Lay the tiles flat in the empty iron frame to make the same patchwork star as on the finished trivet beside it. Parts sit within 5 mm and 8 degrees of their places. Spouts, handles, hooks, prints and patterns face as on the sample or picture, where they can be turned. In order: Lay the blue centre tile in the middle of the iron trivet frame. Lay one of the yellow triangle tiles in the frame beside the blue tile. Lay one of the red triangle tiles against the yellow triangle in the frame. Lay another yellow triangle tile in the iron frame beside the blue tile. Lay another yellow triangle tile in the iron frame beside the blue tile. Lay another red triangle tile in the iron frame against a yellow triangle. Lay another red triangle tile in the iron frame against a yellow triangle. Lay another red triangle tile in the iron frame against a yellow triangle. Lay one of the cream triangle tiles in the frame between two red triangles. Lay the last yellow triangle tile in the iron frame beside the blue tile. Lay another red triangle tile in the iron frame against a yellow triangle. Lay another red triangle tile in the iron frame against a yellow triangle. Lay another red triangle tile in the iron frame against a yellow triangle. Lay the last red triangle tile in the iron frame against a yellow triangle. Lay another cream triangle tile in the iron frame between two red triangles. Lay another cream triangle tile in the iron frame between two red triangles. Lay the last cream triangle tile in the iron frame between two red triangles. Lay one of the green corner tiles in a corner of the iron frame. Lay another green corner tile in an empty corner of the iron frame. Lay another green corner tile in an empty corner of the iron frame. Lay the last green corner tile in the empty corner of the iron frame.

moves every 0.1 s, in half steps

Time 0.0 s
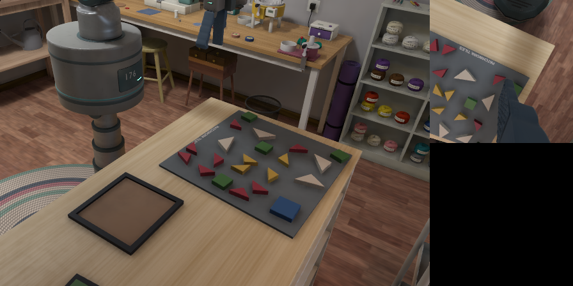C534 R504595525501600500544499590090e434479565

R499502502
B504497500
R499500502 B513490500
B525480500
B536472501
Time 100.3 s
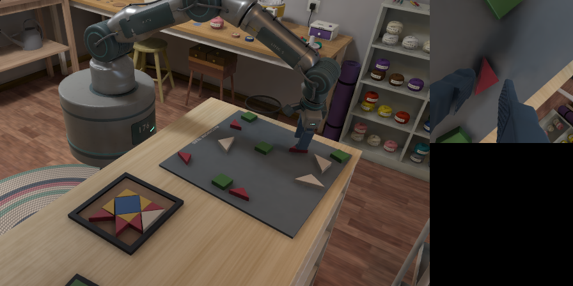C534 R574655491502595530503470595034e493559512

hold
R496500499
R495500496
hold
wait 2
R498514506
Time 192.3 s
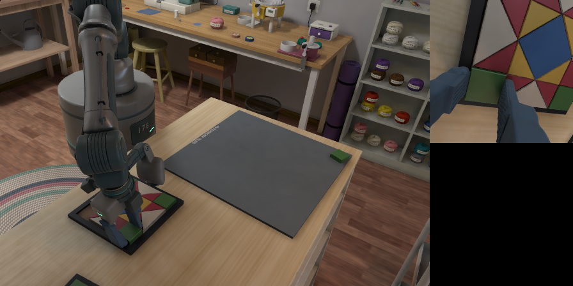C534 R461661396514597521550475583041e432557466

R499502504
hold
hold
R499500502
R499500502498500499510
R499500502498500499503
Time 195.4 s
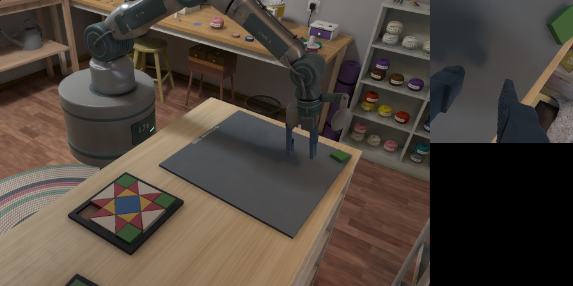C534 R576651462522597492592477468047e485550511

R617512567501544498500
R614516565501544498500
R601516555500540497500
R581514546500534497500
R549508528500524497500
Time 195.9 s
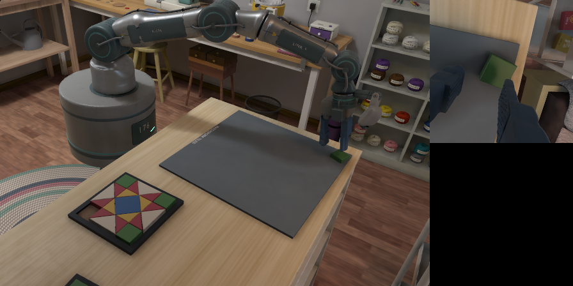C534 R605655479518597486573477436047e503575519

R522506514500514497500
R505500504
hold
R496500499
hold
R494504501
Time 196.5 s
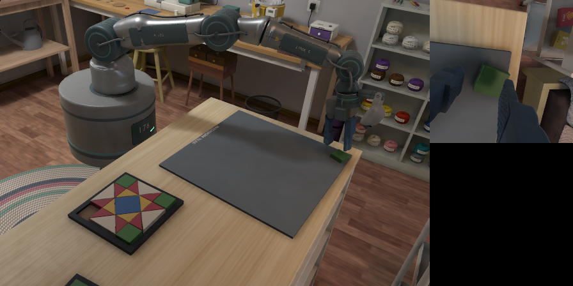C534 R607655480518597485571477433047e506582521

R490520503
R488534503
R489536502
R492524501
R492512501
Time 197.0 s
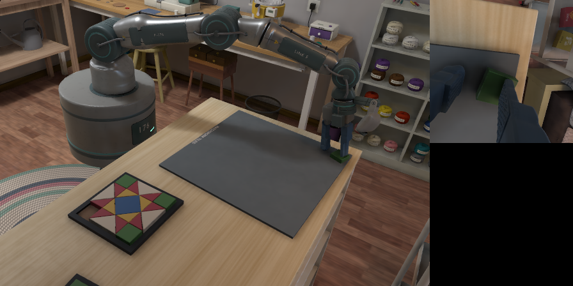C534 R606661480518597485570476433047e505581521

R488510503
R481510506
R470510511
R465510512
R465510512
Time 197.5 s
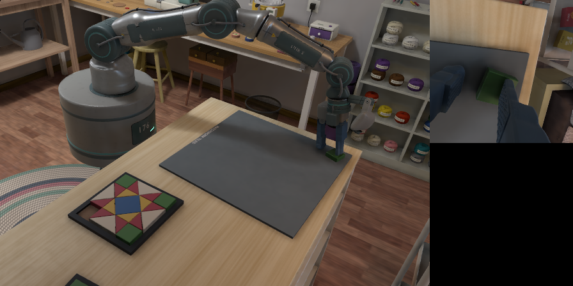C534 R602661482519597484570475433047e503572522

R473510507
R481508506
R488502503
R492492501
R497482498502502501500
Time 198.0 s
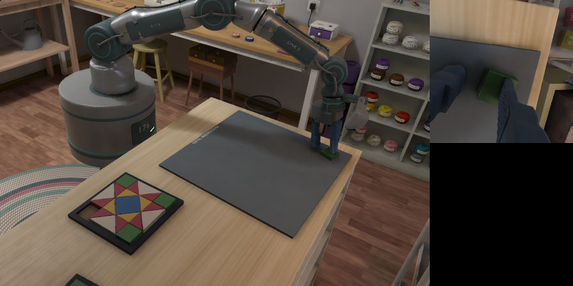C534 R599661483518597484570476433047e501567522

R500474493500504500500
R505478486502512501500
R510482483503518502500
R508492486503518502500
R501494491502514501500
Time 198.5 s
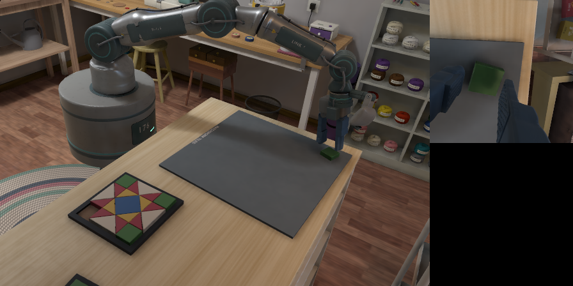C534 R601655480515598485563479425047e503573521

R498496496
hold
R496502499500500500500
hold
R496502499
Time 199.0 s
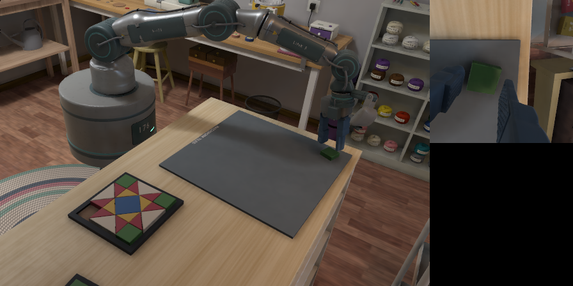C534 R601655479514598484561479423047e503575521

R496512499
R495524496
R495530496
R498526496
R498518499
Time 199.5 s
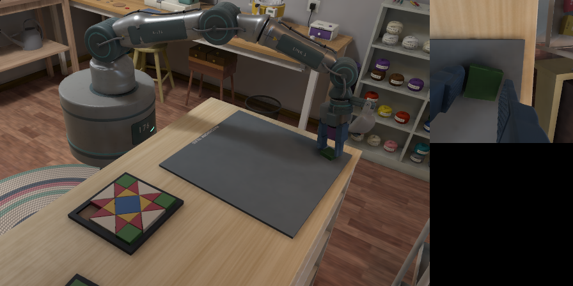C534 R602661479514598484561479423047e504577520

R496512499
R494506501
hold
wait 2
R496500499
R492500497
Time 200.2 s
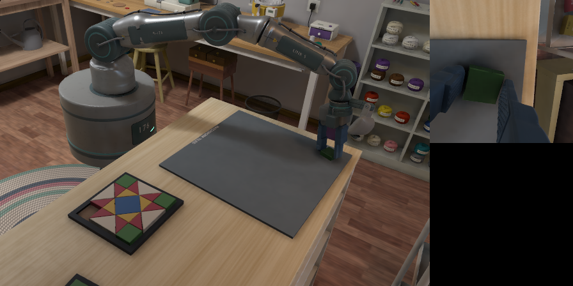C534 R602662479514598484561479423047e504578520

hold
hold
hold
R494502501500500500491
hold
hold
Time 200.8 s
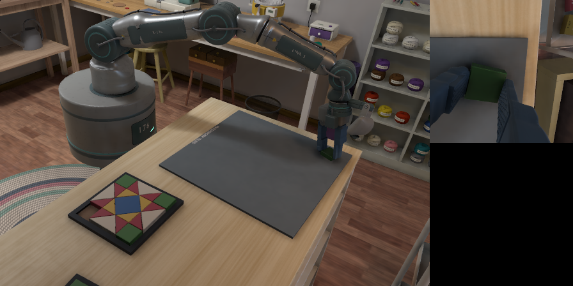C534 R601662478514598484561479423041e504577520

hold
R496496499
R496486499500500500496
R494476498
R490470497
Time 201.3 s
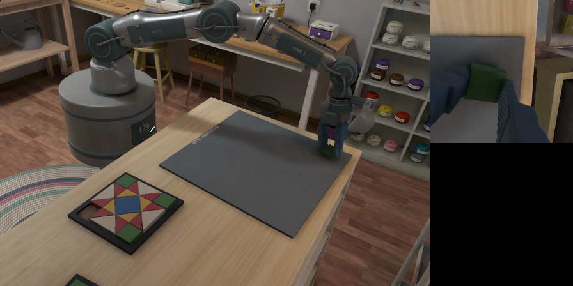C534 R601659478514598484561479423041e504576520

R474468491
R448470480500498500500
R419474466500496500500
R392482455500494500500
R377488448500494500500
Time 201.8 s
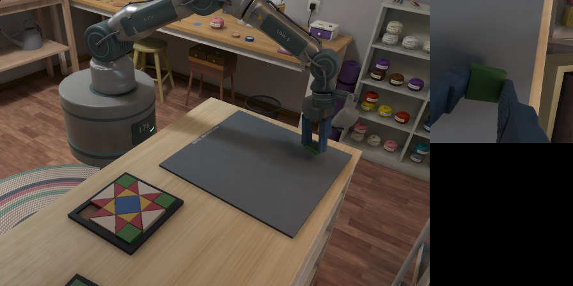C534 R582652470515598484563478426041e493556518

R371496447500492500500
R369500445500492500500
R369502445500492503500
R371500447500494503500
R371502447499492502500
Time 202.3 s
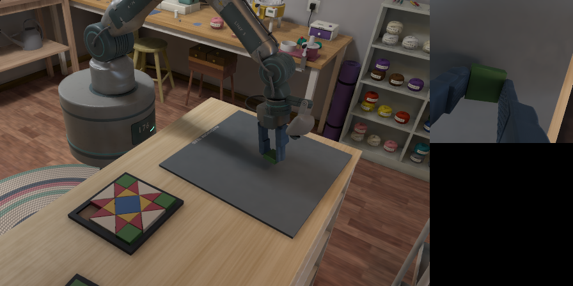C534 R549652455516597485568478430041e474537511

R370502448499492502500
R370502448500492500500
R373500448500494500500
R372500445499494502500
R373502448499492502500
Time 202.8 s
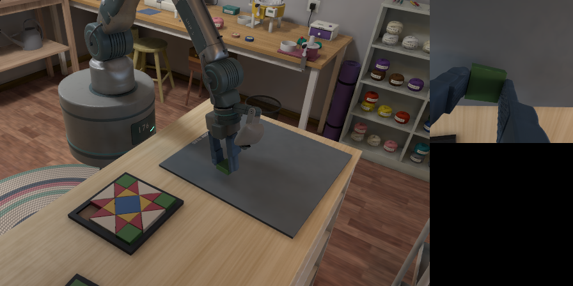C534 R515651440518597485573476435041e456528506

R373502448499492502500
R373502448500492500500
R374500446500492500500
R373502448499492502500
R373500448499492502500
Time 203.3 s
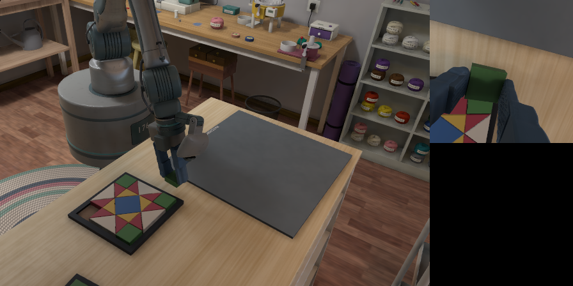C534 R482652426520597486577476441041e440525499

R373502448499494502500
R374504446497494500500
R375506447497492500500
R374510449500492500500
R380512451500492500500
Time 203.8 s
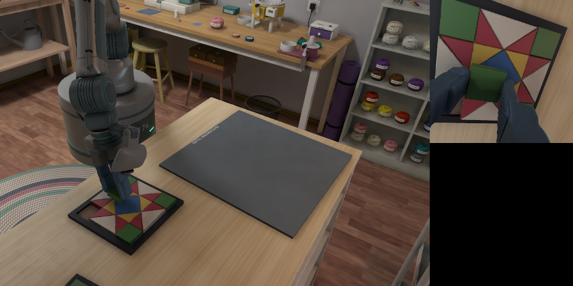C534 R449653411522597487581475447041e424527491

R396512457499494502500
R420510467499494502500
R451506482
R477504494
R493502500
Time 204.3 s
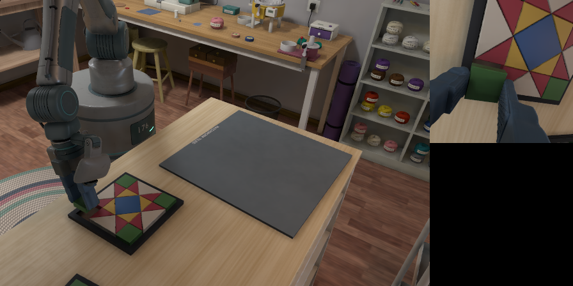C534 R434655405522597487583475450041e416530485

hold
R499500502498500499500
hold
hold
R499510502
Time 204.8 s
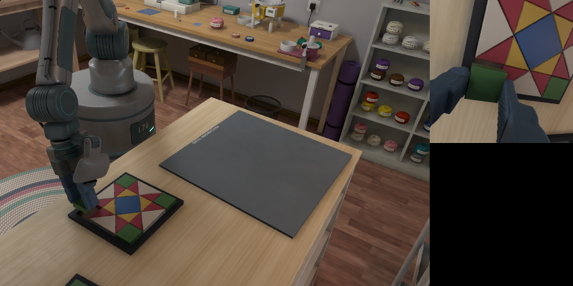C534 R434655404522597486583474450041e416530485

R500520500
R500524500
R500520503
R504514505
R505506506
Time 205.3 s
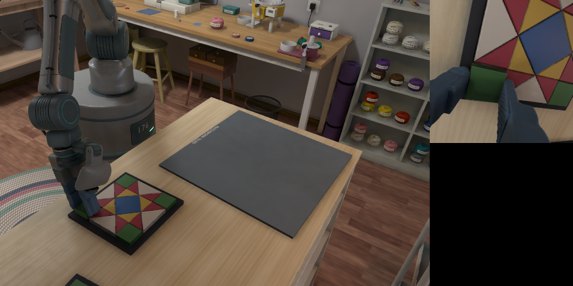C534 R434660404522597487583474450041e416533483

R504504505
R500506503
hold
R499504502
hold
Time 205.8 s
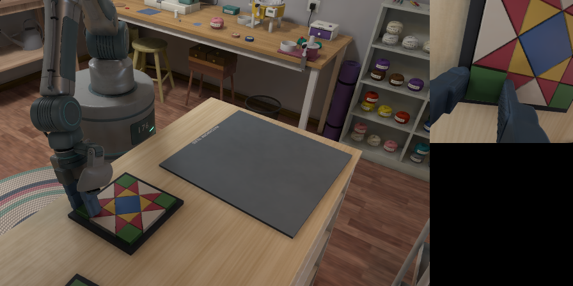C534 R435661405522597487583474450041e416533482

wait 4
R502500504
hold
hold
hold
R500502503500500500510
R500502503500500500503
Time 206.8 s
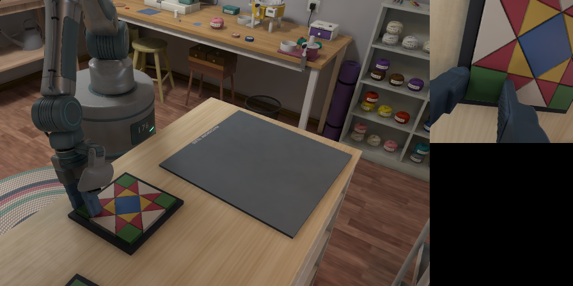C534 R435661405522597487583474450041e417533482

R500494503
R498480503
R499460504
R504438505
R522424511499500502540
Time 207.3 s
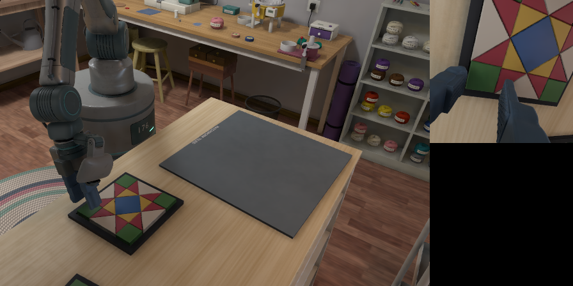C534 R435653405522597487583474450044e416529487

R545420523502500504540
R571420534505498506540
R590420540507500510540
R598418546508500513528
R599418547508500513500
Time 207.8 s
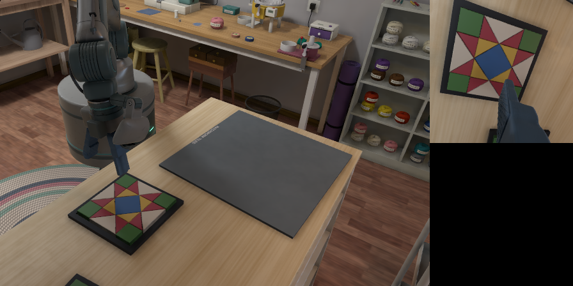C534 R455632414515598491584483449090e425521500

R594422543507500510500
R587428540507500510500
R568444532506500509500
R544466522
R519486511
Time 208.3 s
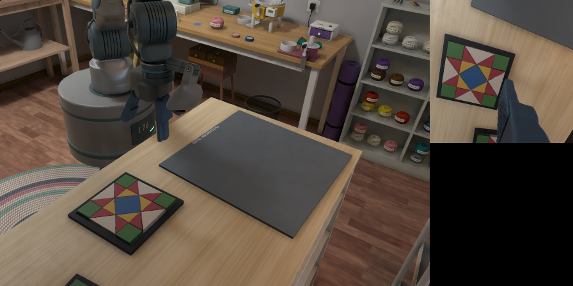C534 R475615423506600496585493448090e433518507

R504496505501500498500
hold
hold
hold
hold
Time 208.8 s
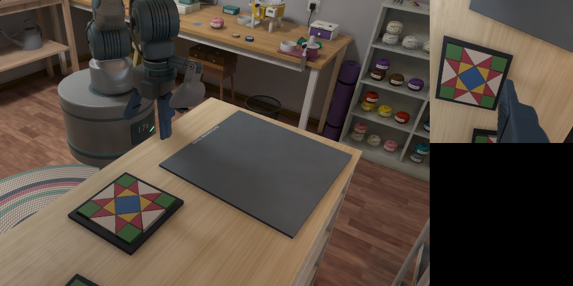C534 R476614423506600496585493448090e433518507

hold
hold
hold
hold
hold
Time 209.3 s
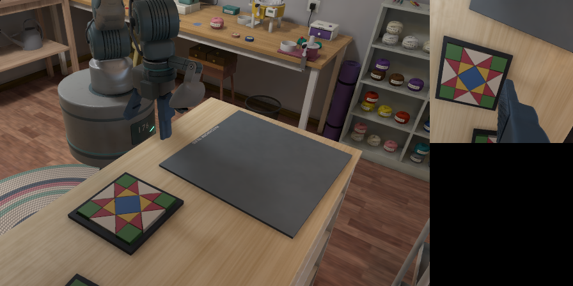C534 R476615423506600496585493448090e433518507

done
